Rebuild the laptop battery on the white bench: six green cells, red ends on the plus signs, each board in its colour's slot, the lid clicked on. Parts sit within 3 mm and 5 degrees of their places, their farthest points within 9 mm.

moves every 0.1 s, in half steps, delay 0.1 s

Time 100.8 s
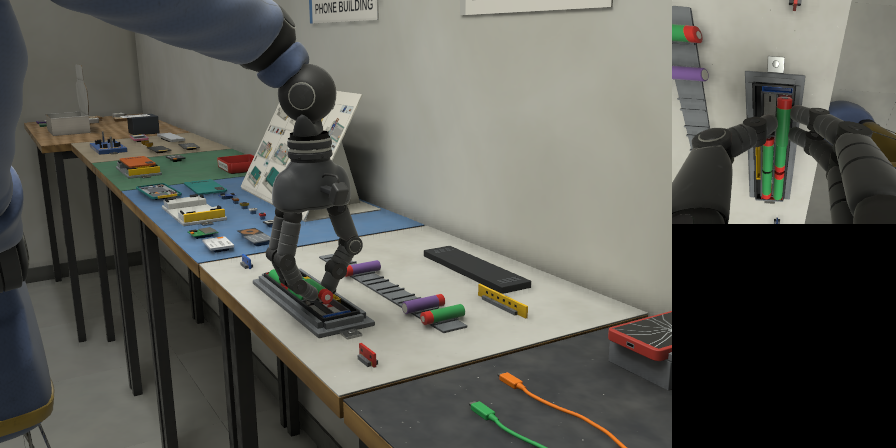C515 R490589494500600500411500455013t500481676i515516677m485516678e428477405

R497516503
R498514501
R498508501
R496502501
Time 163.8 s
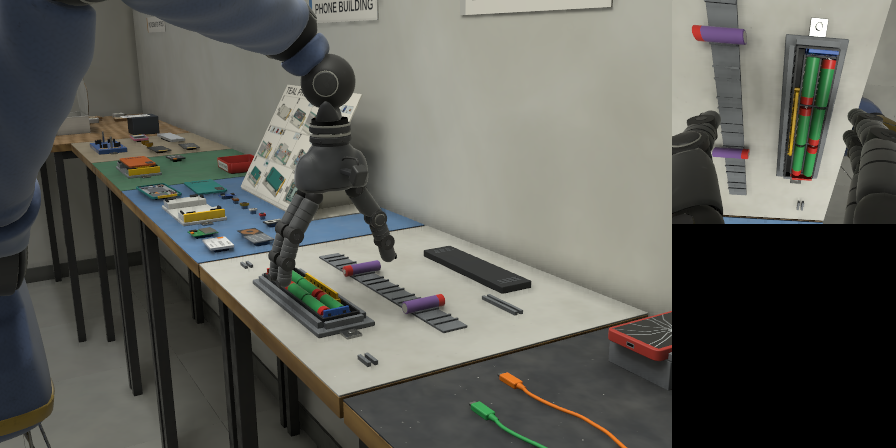C515 R497586511500600501411500455152t500408676i515590678m485591678e444479415

R541484526t500512500i500488500m500488500
R559490538498502501500t500509499i500489499m500489499
R576494547t500507500i500489500m500489500
R584496550t500506500i500489500m500488500
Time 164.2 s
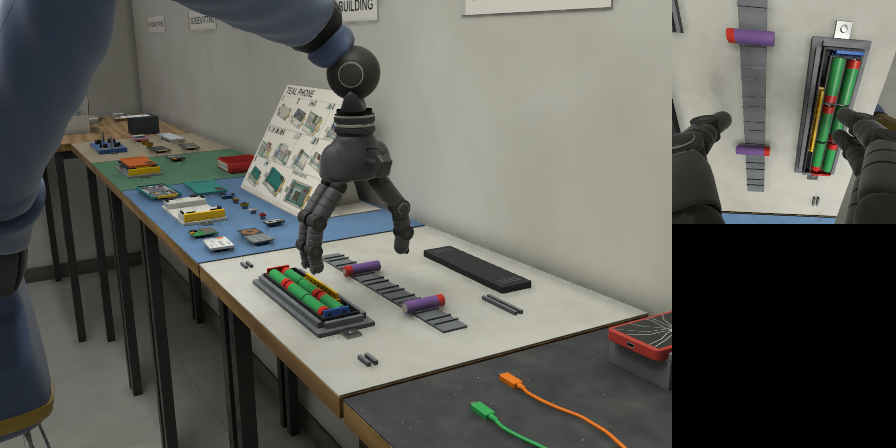C515 R507584517499600500410499456128t500423677i515574678m485574678e447475424

R585496552t500506500i500488500m500488500
R587496553t500507500i500488500m500488500
R590496554t500508500i500488500m500488500e559518570
R588496552500502497500t500508500i500488500m500488500e566534563
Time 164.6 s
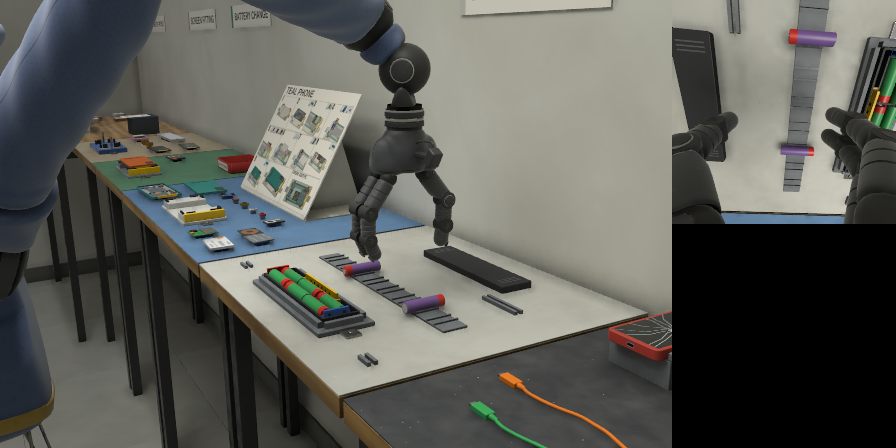C515 R526584528498600499410498456106t500431677i515560678m485559678e456472442

R587498551t500509500i500489500m500489500e558526569
R585498552t500509500i500495500m500495500e548514582
R575504548t500509500i500496500m500496500e540514578
R565512540t500509500e545530562
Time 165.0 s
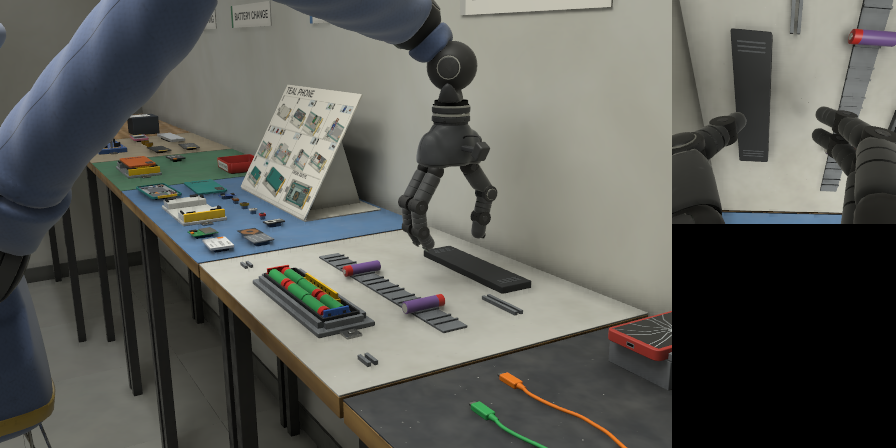C515 R545584539498600499410498457084t500442677i515549678m485549678e468476458

R548520528t500503500i500499500m500499500e546542532
R528522516t500501500i500496500m500496500e537536514
R509512505t500503500i500499500m500499500e521522504
R500500503t500502500i500499500m500499500
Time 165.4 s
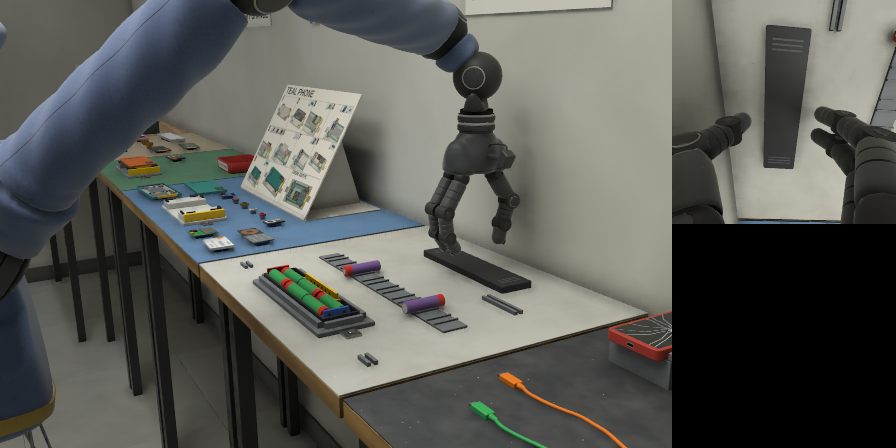C515 R554589544498600499410498457077t500447677i515546678m485546678e476482467

R496496501t500506500i500497500m500497500
Rt500501500i500500499m500501500
Rt500503500i500498500m500498500
R497502500t500501500i500502500m500502500
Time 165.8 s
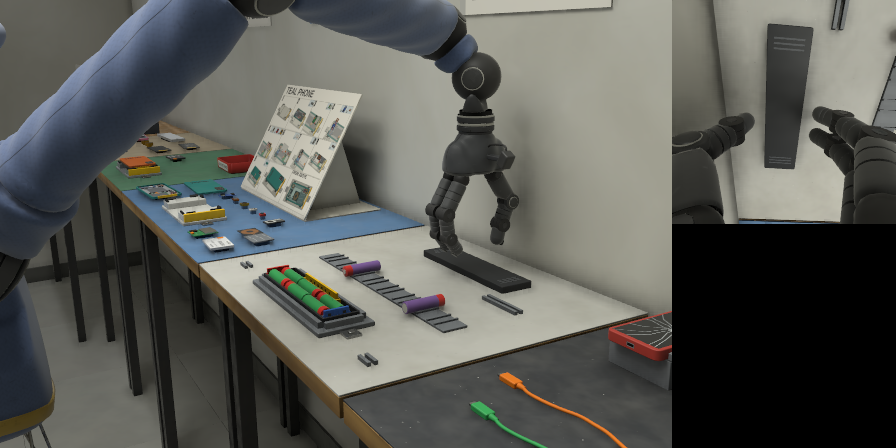C515 R554589544499600500410499457071t500451677i515545678m485545678e476482467

R497508500498502501500
R497518500
R498526501
R497528500
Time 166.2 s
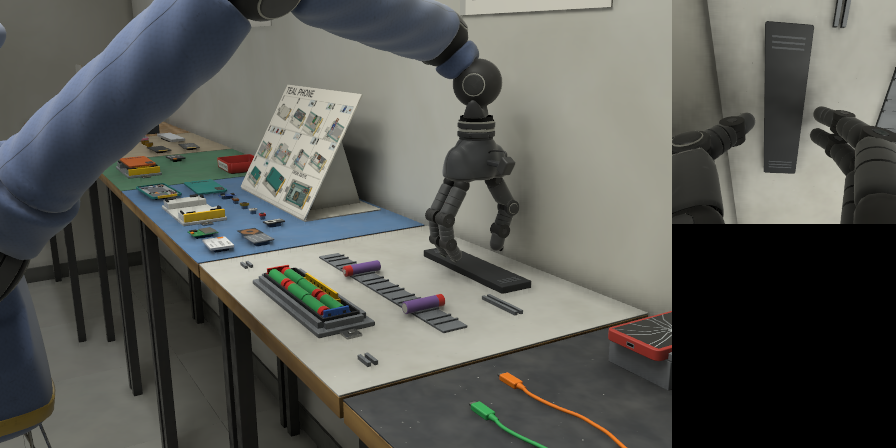C515 R554592544498600499410498457072t500452677i515546678m485546678e477483467

R497526500
R497520500
R497514500
hold
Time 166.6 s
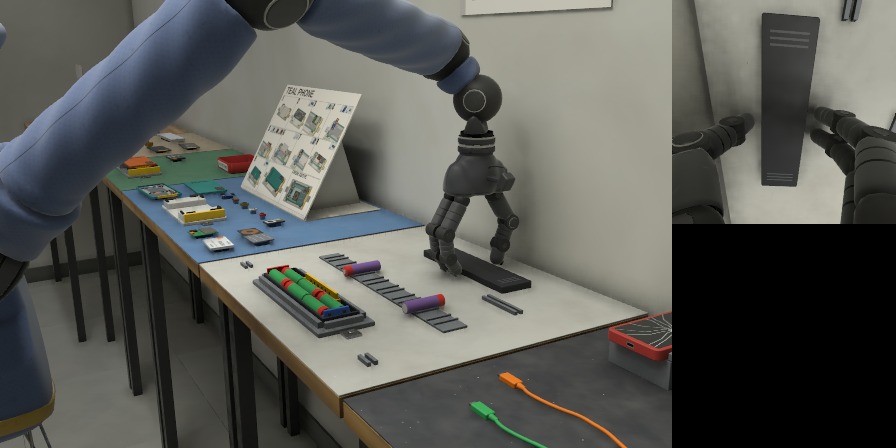C515 R554598544498600499410498457072t500452677i515546678m485546678e479486467

R496500501
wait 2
R498498501t500505500i500495500m500495500
R498496501
Rt500505500i500495500
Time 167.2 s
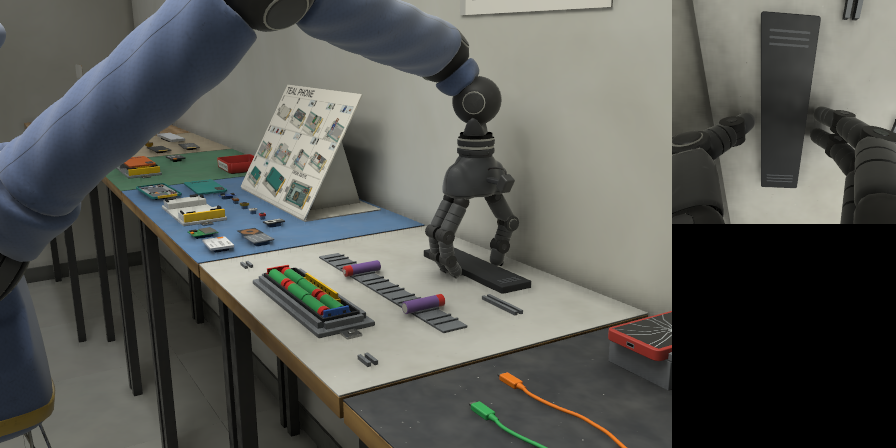C515 R554598544499600499409498457071t500452677i515546678m485546678e479486466

Rt500505500i500495500m500495500
R497500500t500505500i500495500m500495500
R497502500t500505500i500495500m500495500
Rt500505500i500495500m500495500
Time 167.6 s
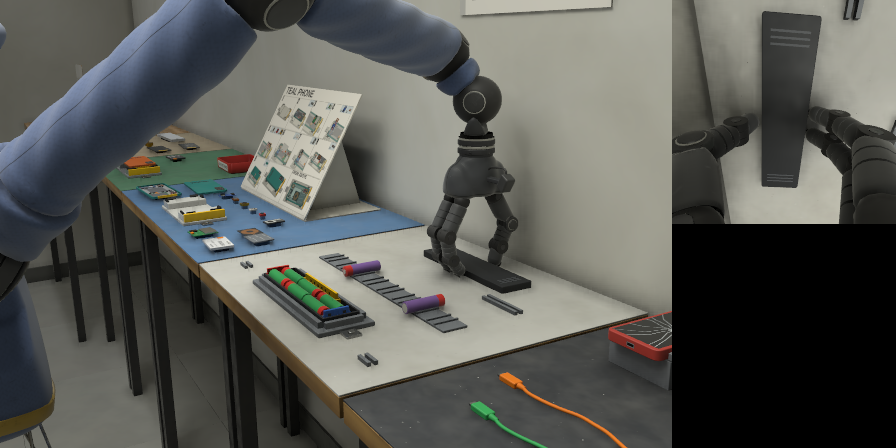C515 R555598544499600499410498457060t500457677i515539678m485539678e479486466

Rt500506500i500495500m500495500
Rt500501500i500499500m500495500
Rt500503500i500499500m500499500
R497500500t500505498i500497499m500498499
R497488500t500505499
